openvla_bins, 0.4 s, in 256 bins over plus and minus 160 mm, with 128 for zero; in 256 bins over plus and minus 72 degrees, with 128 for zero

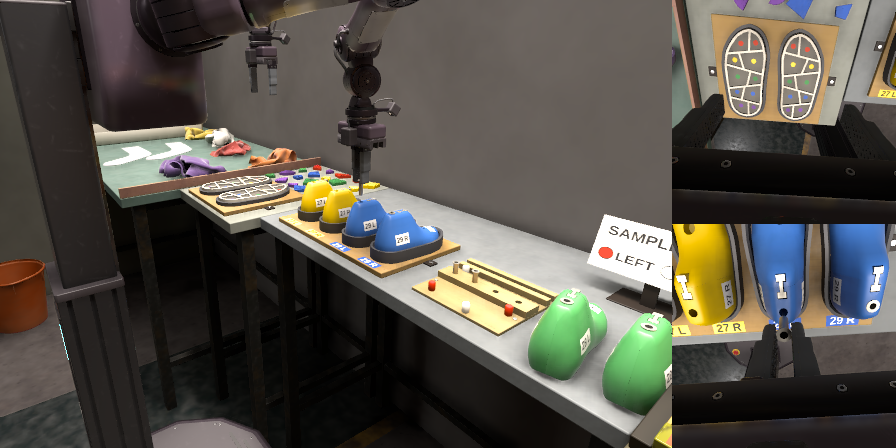R 56 -105 1022, 1 94 35, 60 27 -75, 13. L -219 -405 1373, 0 94 35, 59 28 -76, 110. Base. Camera 430, 0 -94 -35

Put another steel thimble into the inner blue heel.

129 134 132 127 129 129 0 128 128 128 128 128 128 255 128 128 128
